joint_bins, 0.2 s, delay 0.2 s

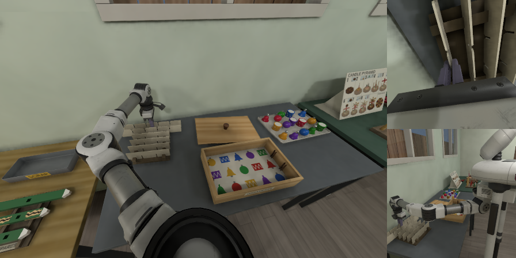R joints -59 92 92 63 88 90 74, 815 302 52, -1 1 -100, -98 -21 1, 6. Torso joints 626. Base. Camera 252 6 581, 71 5 -70, 8 -100 0

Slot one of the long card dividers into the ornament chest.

128 130 127 128 127 130 128 0 128 128 128 128
